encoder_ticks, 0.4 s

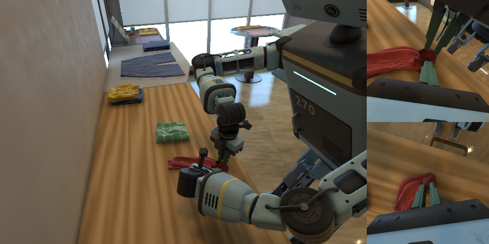R joints 104 25 -99 117 75 -87 67, 380 -78 860, 3 -8 -100, -45 89 -9, 12. L joints 83 10 -83 62 -57 81 -99, 407 -57 825, -66 -55 -51, -64 77 -1, 0. Torso joints 436. Base. Camera 652 506 1445, -18 -82 -55, -97 24 -4
3229,2333,921,3381,2898,1056,2808,12,2997,2161,1105,2754,1405,2972,918,0,436,0,0,2048

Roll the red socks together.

3237,2275,893,3370,2869,1002,2861,12,2997,2161,1105,2754,1404,2971,918,3,436,0,0,2048
